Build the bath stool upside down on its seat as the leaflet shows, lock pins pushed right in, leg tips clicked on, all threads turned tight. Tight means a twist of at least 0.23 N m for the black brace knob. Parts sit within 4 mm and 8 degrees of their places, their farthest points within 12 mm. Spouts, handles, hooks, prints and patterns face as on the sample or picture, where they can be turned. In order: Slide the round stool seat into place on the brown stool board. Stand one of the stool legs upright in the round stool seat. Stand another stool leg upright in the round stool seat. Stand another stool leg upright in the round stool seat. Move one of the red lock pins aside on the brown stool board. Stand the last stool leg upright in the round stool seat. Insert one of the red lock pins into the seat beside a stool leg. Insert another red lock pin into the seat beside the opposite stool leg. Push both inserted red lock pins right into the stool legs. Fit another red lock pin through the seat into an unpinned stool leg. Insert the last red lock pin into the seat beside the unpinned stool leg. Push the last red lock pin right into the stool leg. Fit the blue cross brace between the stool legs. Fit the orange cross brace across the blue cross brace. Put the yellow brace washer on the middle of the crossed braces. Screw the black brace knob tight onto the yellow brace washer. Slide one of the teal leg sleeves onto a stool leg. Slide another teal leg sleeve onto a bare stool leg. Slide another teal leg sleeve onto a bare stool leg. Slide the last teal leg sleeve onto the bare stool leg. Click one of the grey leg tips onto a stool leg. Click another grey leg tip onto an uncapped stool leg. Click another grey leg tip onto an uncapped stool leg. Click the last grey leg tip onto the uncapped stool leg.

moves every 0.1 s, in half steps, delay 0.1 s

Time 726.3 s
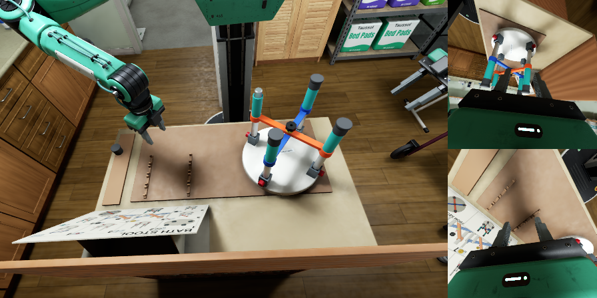C557 R434644359499600500550501587054e360569412 L617614361437576486522500402050e671558459

R375556535500496500500
R376556532
R376556532
R377556534498498500500
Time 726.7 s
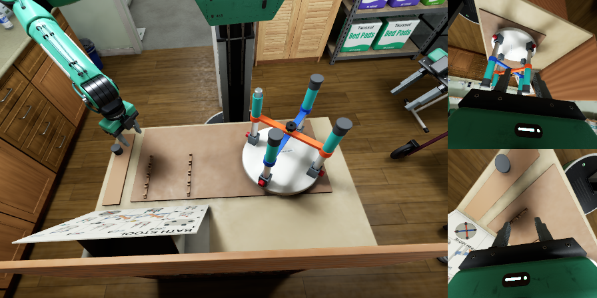C557 R407656366500600500548500588054e352564431 L617614361437577486522500402050e671558459

R384556531
R399556527500498500500
R429552520500498502500
R466544511
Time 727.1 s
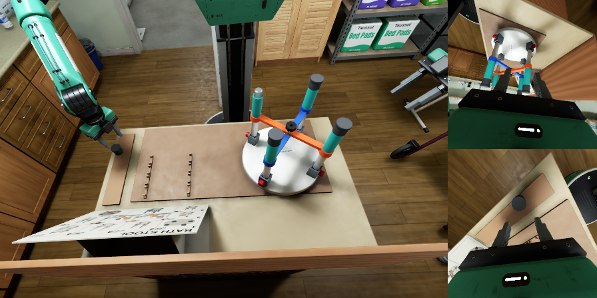C557 R383669372500600500547500588054e349560441 L617614361437577486522500402050e671558459

R493530504
R500516502
hold
hold
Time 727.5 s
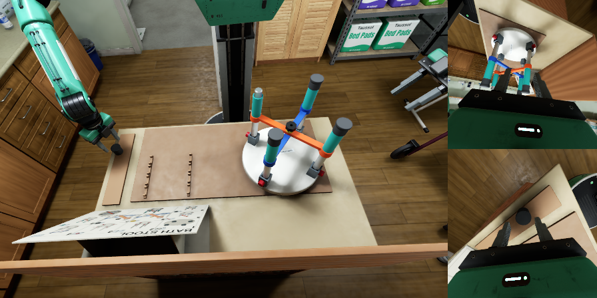C557 R379676373499600500546500589054e349562440 L617615361437577486522500402050e671558458

hold
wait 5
R502498501
hold
hold
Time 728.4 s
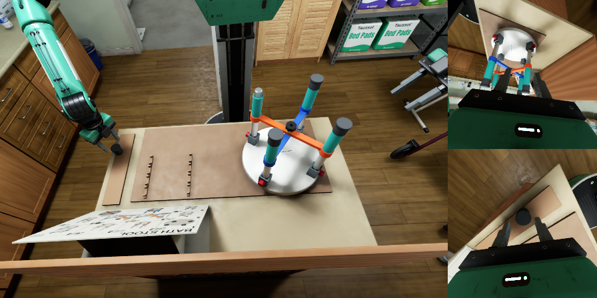C557 R379676374499600500546500589054e349562440 L617614361437577486522500402050e671558459

hold
R499508504
R499518506500500498500
R499530506
R499536504e506512476
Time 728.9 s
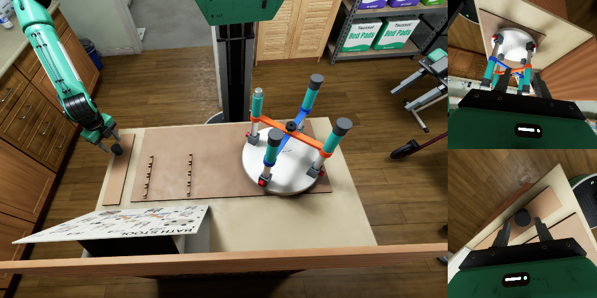C557 R379678374499600500546500589054e350563440 L617614361437577486522500402050e671558459

R499534502
R498524500
R499514504
R500504502
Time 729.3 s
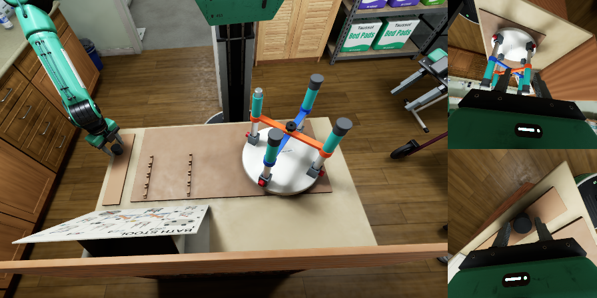C557 R379685374500600500546500589054e351565436 L617614361437577486522500402050e671558458

hold
R500498502
R499498502500500500460
R499498502500500500460
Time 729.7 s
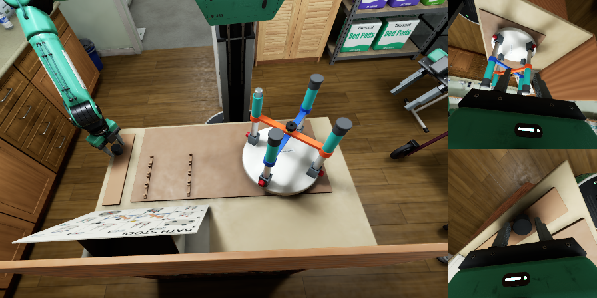C557 R379685374500600500546500589054e351565436 L617614361437577486522500402050e671558459

R500498502500500500460
R500498502500500500490
R500496502500500500490
R500482502500500500490
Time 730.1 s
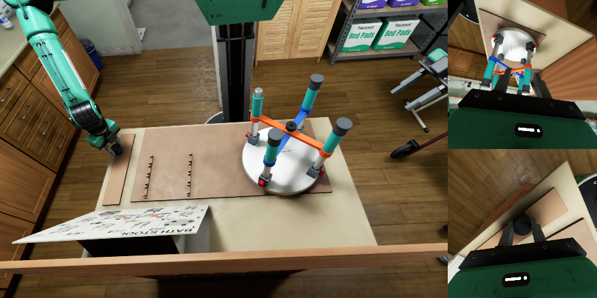C557 R379685374500600500546500589036e351565436 L617614361437577486522500402050e671558459

R506464501500500500490
R528440497
R555424491500498500500
R587418485500496500500
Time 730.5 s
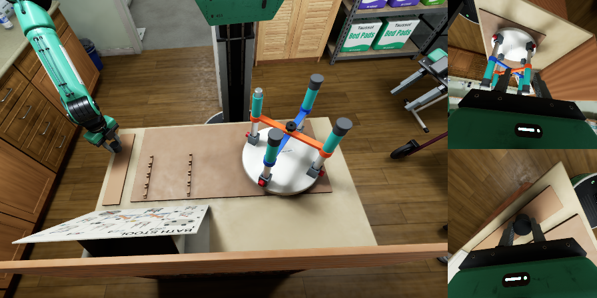C557 R381679374500600500546500589035e350563438 L617614361437577486522500402050e671558459

R609422482500496500500
R617426482500496500500
R618426479
R618426479502496500500
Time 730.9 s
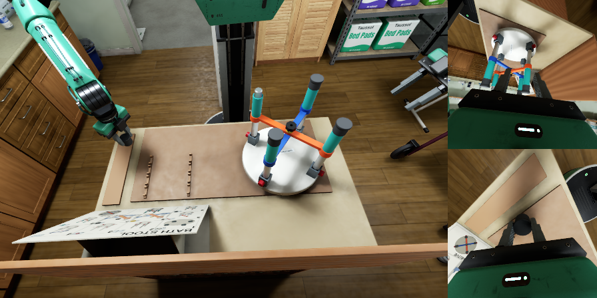C557 R402662370499600500544501590035e351563435 L617614361437577486522500402050e671558458

R617426480502496500500e528516423
R617428484500496500500
R618428485500496498500
R619428491501496498500
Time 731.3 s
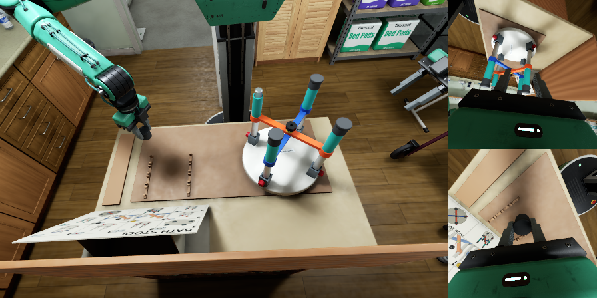C557 R427647365499600500542500591035e356566420 L617615361437577486522500402050e671558459

R621428497502496500500
R620430503500496500500e564504402
R622432509500496500500e576498399
R621434514500496500500e583494401
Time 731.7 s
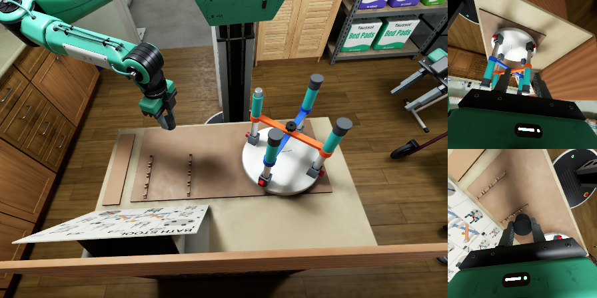C557 R452632364499600500539500592035e367568401 L617614361437577486522500402050e671558459

R620436520500496498500
R620436526500496498500
R621438530502496500500
R621436530502496500500
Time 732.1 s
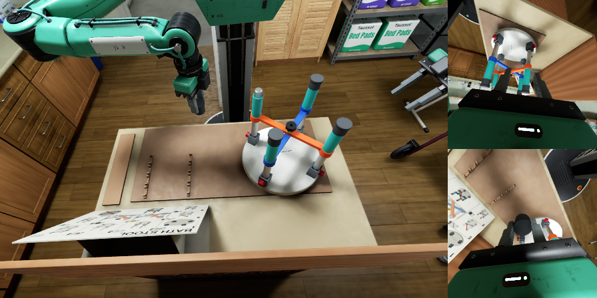C557 R478618367499600500537500593035e386567381 L617615361437577486522500402050e671558459

R619438531502496500500e625474430
R618438529500496498500e625466440
R612442528500496498500
R591458525
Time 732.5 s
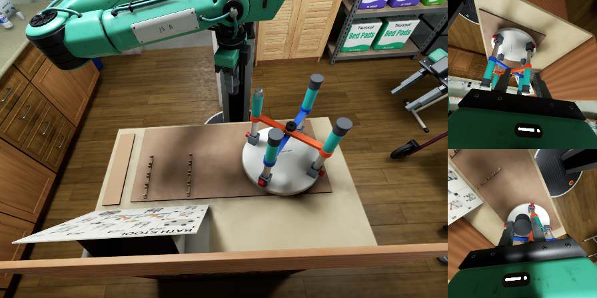C557 R504605373499600501534500594035e412561366 L617615361437577486522500402050e671558459

R566478519500498500500
R536504512
R512522507
R500520502
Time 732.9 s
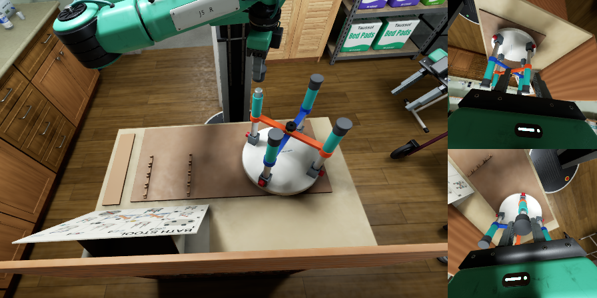C557 R520600377499600501532500595035e429559361 L617615361437576486522500402050e671558459

R498508500
R499500502
hold
hold
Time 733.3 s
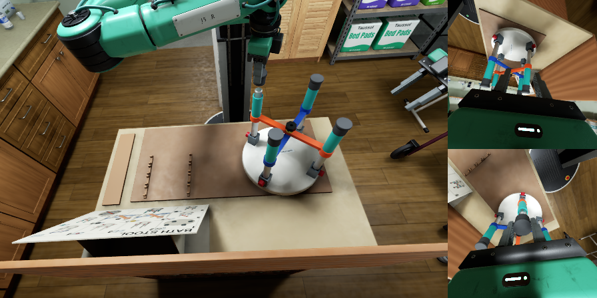C557 R520603377499600501532500595035e430560361 L617614361437577486522500402050e671558459

hold
hold
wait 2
R495500503
hold
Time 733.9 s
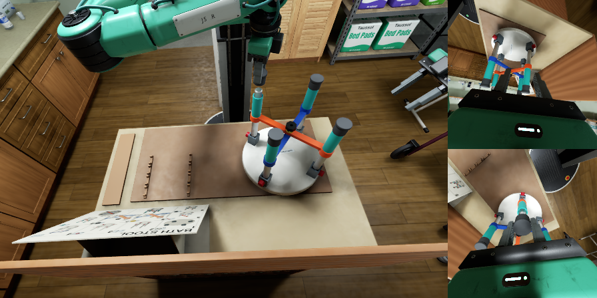C557 R520603377499600501532500595035e430560361 L617615361437576486522500402050e671558459

hold
hold
R498506500
R499516502500500498500
R499524502
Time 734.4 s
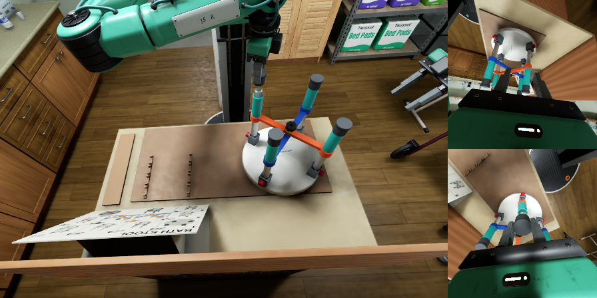C557 R520604377499600501532500595035e429561361 L617615361437576486522500402050e671558459

R499528502498500499500
R498526500
R499524502
R499522502
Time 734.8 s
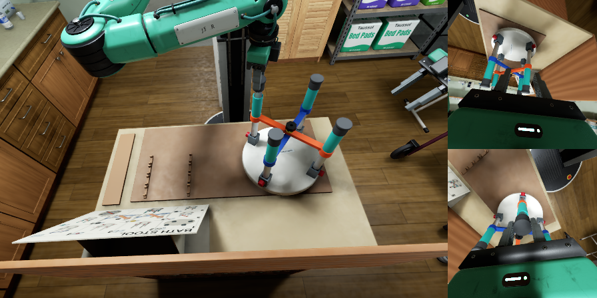C557 R520609377500600500532500595035e429564361 L617615361437577486522500402050e671558459

R499520502
R498520500
R496524501
R496526501
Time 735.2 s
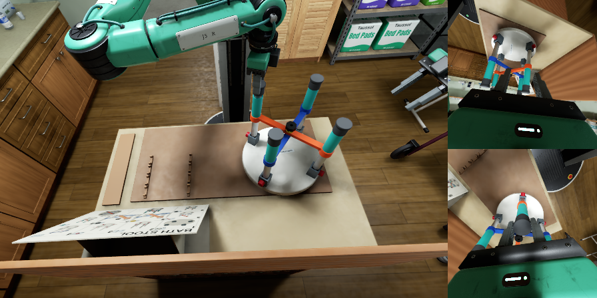C557 R520613377500600500532500595035e429567362 L617614361437576486522500402050e671558459

R497528503
R497536503
R496540501
R496540501
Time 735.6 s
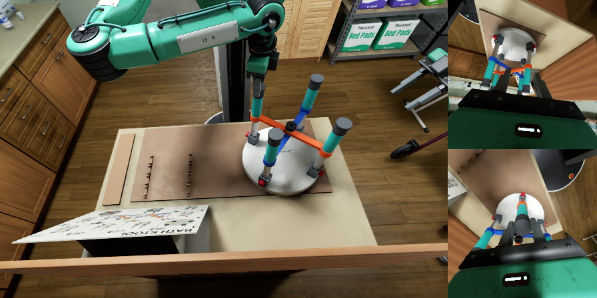C557 R521616377500600499532501595035e428568362 L617614361437576486522500402050e671558459

R494544501
hold
hold
R500500498500500500500 L498500499
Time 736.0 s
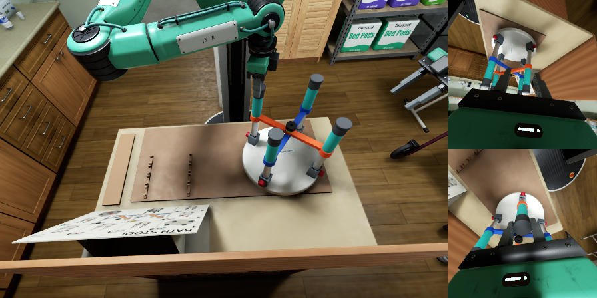C557 R521616377501600498532501595035e428569362 L617614362437576486522500402050e671558458

hold
L498496500
hold
hold
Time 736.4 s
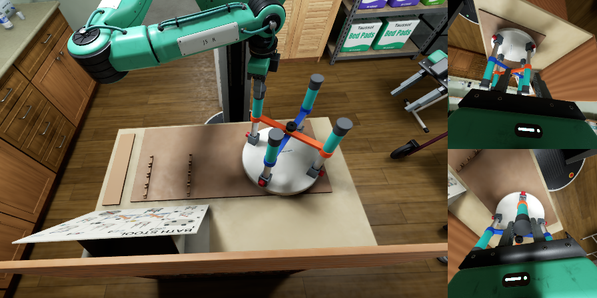C557 R521616376501600499532501595035e428569362 L617615361437576486522500402050e671558458

hold
hold
R496498501
hold
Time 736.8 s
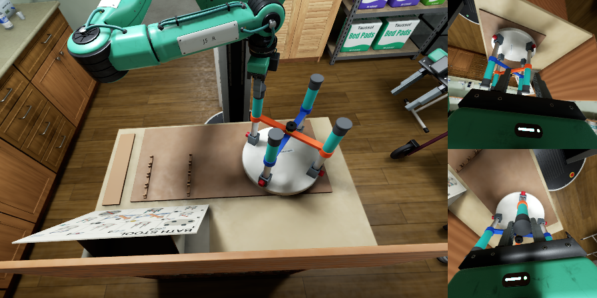C557 R521616377501600498532501595035e428569362 L617615361437576486522500402050e671558459

hold
hold
R498498500500500500535
hold
hold
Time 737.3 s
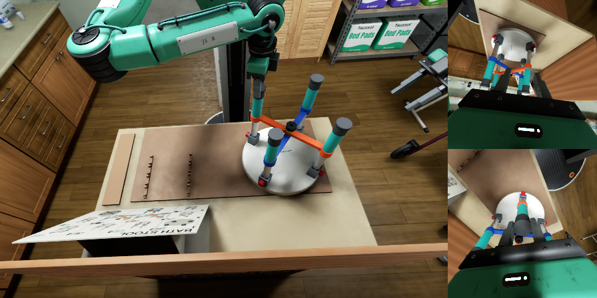C557 R521616377501600499532501595037e428569362 L617615361437576486522500402050e671558459

R497498503
hold
hold
R499492502
R498480500
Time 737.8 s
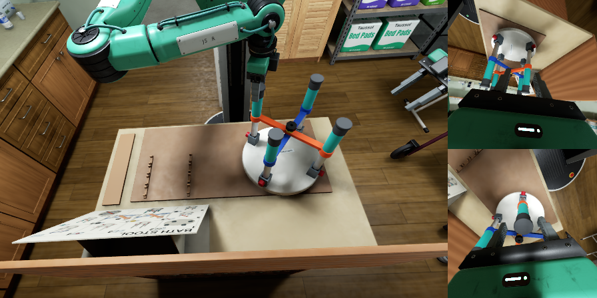C557 R521616377501600499532501595070e428568362 L617615361437576486522500402050e671558459

R488466495
R469456489
R439458480
R408472469
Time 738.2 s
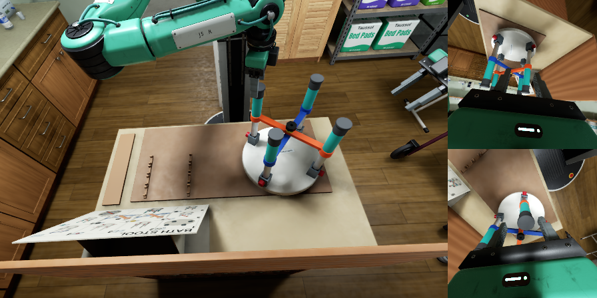C557 R518610375501600499532501595070e426565362 L617615361437576486522500402050e671558459

R384484465
R374488463
R374488463e385488559
R376488463e387486567
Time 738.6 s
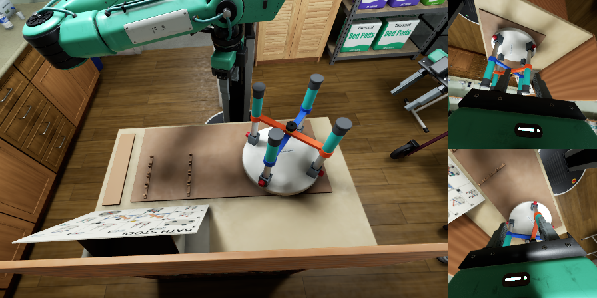C557 R496605368502600499532501595070e403563370 L617615361437576486522500402050e671558459

R382488463e401486567
R388490464e415490566
R410490470498500500500
R439492480
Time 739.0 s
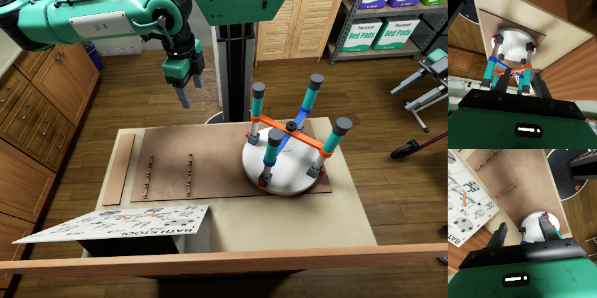C557 R472603359502600499532500595070e381560384 L617615361437576486522500402050e671558459

R469496489
R487498497
R496500501
hold
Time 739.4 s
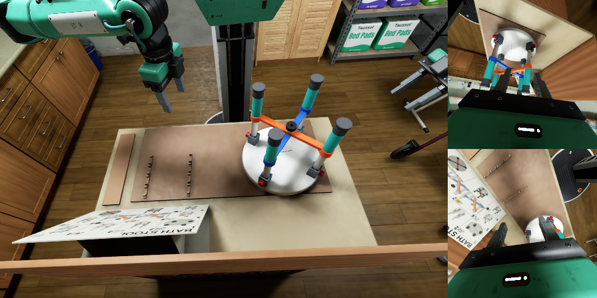C557 R463602356502600499532501595070e375559390 L617615361437577486522500402050e671558459

hold
hold
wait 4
R500498502
hold
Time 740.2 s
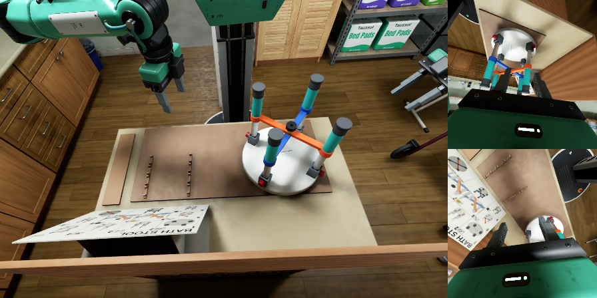C557 R463602356501600499532501595070e375559390 L617615361437577486522500402050e671558459

hold
hold
hold
hold
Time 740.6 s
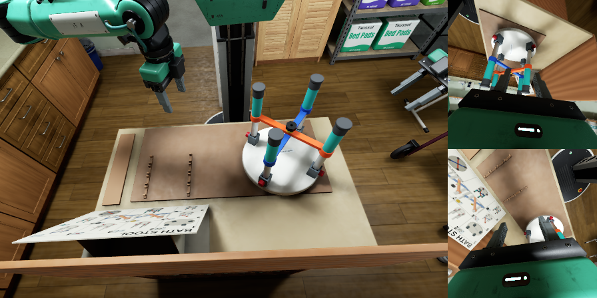C557 R463602356501600499532501595070e375559390 L617615361437577486522500402050e671558459

hold
hold
hold
hold
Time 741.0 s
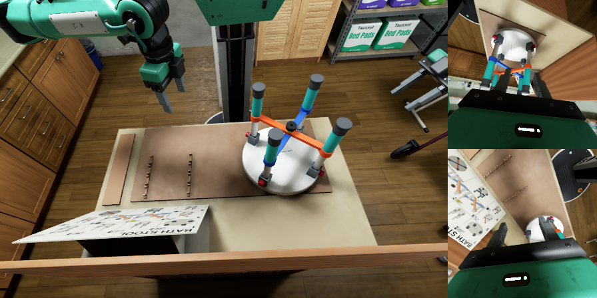C557 R463602356501600499532501595070e375559390 L617615361437577486522500402050e671558459

done
